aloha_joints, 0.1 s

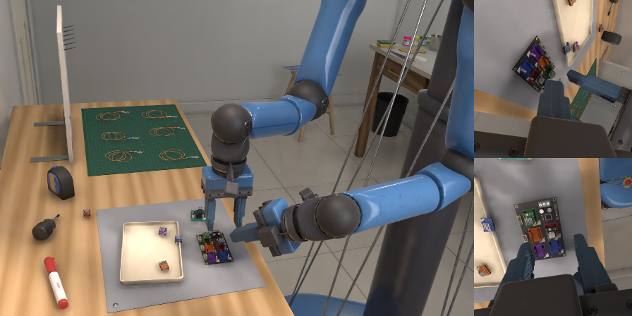R joints -37 20 85 0 -104 130, 456 71 870, 0 0 -100, -100 4 0, 50. L joints 11 -18 110 52 -65 20, 441 124 873, 56 -62 -55, 37 -40 84, 0. Torso joints 717. Camera 728 867 1461, -30 -83 -46, -95 30 8
[0.195, -0.321, 1.915, 0.910, -1.136, 0.342, 0.00, -0.653, 0.342, 1.477, -0.004, -1.821, 2.265, 0.53, 0.717]

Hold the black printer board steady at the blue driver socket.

[0.196, -0.322, 1.938, 0.902, -1.150, 0.360, 0.00, -0.653, 0.345, 1.495, -0.004, -1.841, 2.265, 0.53, 0.704]
